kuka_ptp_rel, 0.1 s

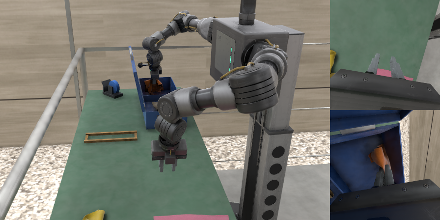R joints 99 81 -127 104 -76 -29 118, 329 -669 90, -4 -46 -89, -3 -89 46, 3. L joints 106 61 -125 115 -52 12 48, 436 343 143, -2 -34 -94, -100 7 0, 30. Torso joints 780. Base. Camera 615 1271 786, -16 -90 -41, -98 18 0

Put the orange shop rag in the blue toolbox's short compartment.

R: PTP_REL {A1 -0.80, A2 -0.75, A3 -0.33, A4 0.28, A5 0.45, A6 -0.67, A7 1.19}
R: GRIP(2.4)
